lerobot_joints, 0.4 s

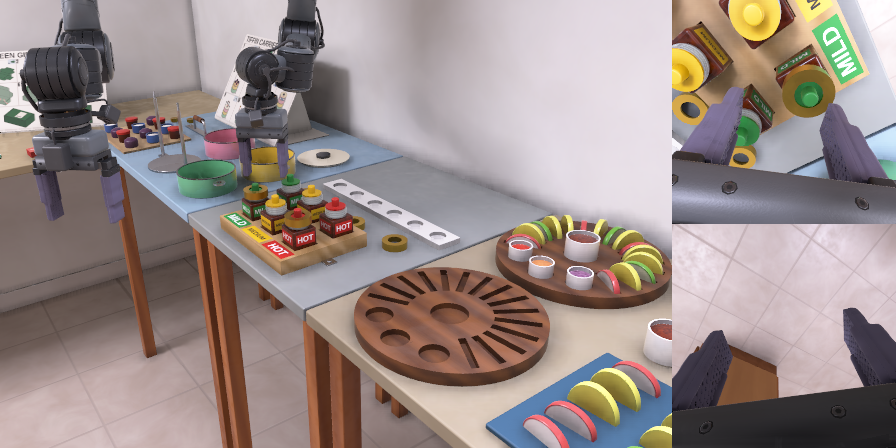R joints 19 2 0 83 13 -98 17, 546 -276 195, 5 0 -100, 50 87 2, 94. L joints -12 -5 -17 104 -64 -99 -127, 283 52 131, 0 0 -100, -46 -89 0, 66. Torso joints 774. Base. Camera 1512 -165 573, -87 26 -42, 30 95 -3
{"right_j1.pos": 18.5, "right_j2.pos": 1.9, "right_j3.pos": -0.3, "right_j4.pos": 82.6, "right_j5.pos": 13.1, "right_j6.pos": -98.4, "right_j7.pos": 16.6, "right_grip.pos": 100, "left_j1.pos": -12.3, "left_j2.pos": -4.8, "left_j3.pos": -17.1, "left_j4.pos": 104.1, "left_j5.pos": -64.2, "left_j6.pos": -98.8, "left_j7.pos": -127.5, "left_grip.pos": 70, "t1.pos": 773.5, "forward.pos": 0.0, "left.pos": 0.0, "turn_left.pos": 0.0}

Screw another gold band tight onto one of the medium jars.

{"right_j1.pos": 18.5, "right_j2.pos": 1.9, "right_j3.pos": -0.4, "right_j4.pos": 82.6, "right_j5.pos": 13.1, "right_j6.pos": -98.4, "right_j7.pos": 16.6, "right_grip.pos": 100, "left_j1.pos": -14.4, "left_j2.pos": -2.5, "left_j3.pos": -8.8, "left_j4.pos": 108.1, "left_j5.pos": -47.5, "left_j6.pos": -96.4, "left_j7.pos": -102.8, "left_grip.pos": 70, "t1.pos": 773.5, "forward.pos": 0.0, "left.pos": 0.1, "turn_left.pos": 0.0}
